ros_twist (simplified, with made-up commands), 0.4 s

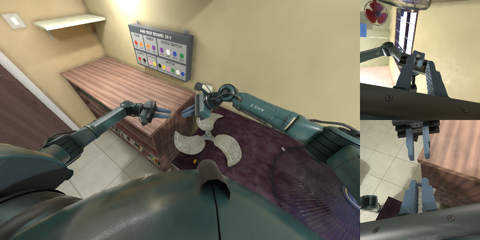R 501 72 987, -2 76 -65, 99 12 11, 8. L 500 155 969, 3 -100 -3, 100 3 5, 22. Base. Head 11 49. Camera 106 15 1396, 65 13 -75, 20 -98 0

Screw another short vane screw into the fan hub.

right_twist: {linear: {x: 0.006, y: -0.112, z: -0.094}, angular: {x: -0.34, y: -0.45, z: 0.82}}
right_gripper: {position: 0.006}
left_twist: {linear: {x: 0.015, y: 0.107, z: -0.011}, angular: {x: 0.67, y: -0.94, z: 0.18}}
left_gripper: {position: 0.023}
cmd_vel: {linear: {x: 0.000, y: 0.000}, angular: {z: 0.000}}
head: {pan: 0.00, tilt: 0.00}
